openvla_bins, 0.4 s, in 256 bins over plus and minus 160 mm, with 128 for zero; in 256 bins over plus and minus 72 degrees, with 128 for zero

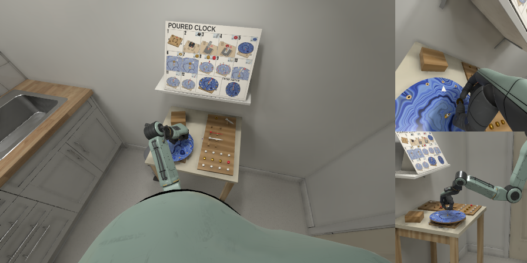R -106 46 906, 3 58 82, 70 -60 40, 5, tips 22 38 128, 25 71 130, 8 53 80, -13 51 70. Base. Head -17 53. Camera 822, 0 -61 -80

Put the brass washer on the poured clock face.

110 135 123 128 127 127 1 128 128 128 128 128 128 128 128 128 128 128 128 128 128 128 128 128
